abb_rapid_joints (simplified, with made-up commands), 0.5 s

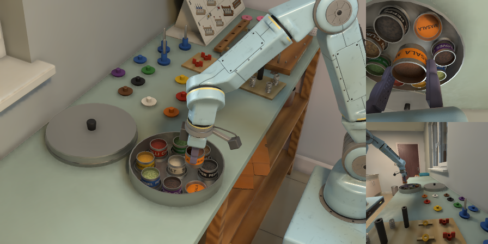R joints -8 20 28 115 -29 51 13, 439 223 109, 7 2 -100, -32 95 -1, 47. Torso joints 432. Camera 77 1107 920, 33 -73 -59, -89 -44 5
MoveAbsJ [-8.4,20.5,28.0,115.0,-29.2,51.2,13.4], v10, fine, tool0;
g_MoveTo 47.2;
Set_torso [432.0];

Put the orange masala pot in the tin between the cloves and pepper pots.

MoveAbsJ [-12.7,21.7,27.8,117.5,-29.9,47.5,19.2], v80, fine, tool0;
g_MoveTo 37.5;
